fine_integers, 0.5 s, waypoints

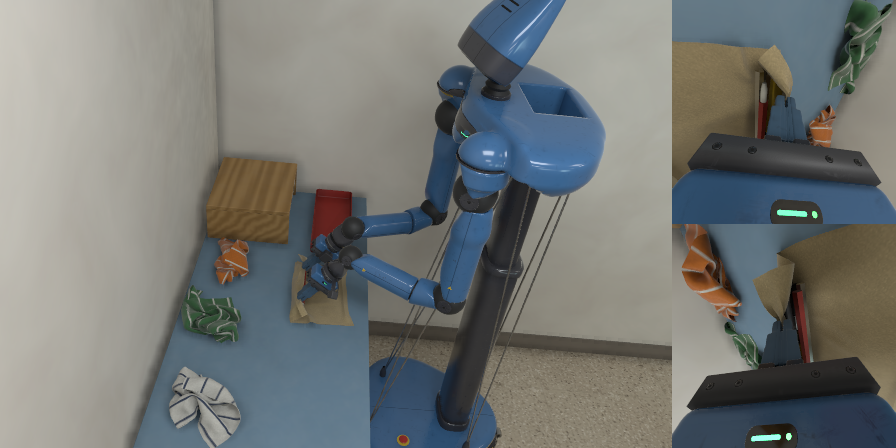R 499 -66 913, 63 0 -78, -78 0 -63, 2. L 504 79 907, 63 0 -78, 78 0 63, 2. Base. Camera 471 1508 2245, -3 -81 -59, -100 -3 9
49901,-6619,91284,-18295,18246,-6446,211,50443,7869,90723,18274,18315,6447,224,0,0,0

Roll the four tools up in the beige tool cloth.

47865,-6721,89392,-17584,17584,-7203,212,48606,7874,89293,17615,17671,7236,0,-10,-1,0
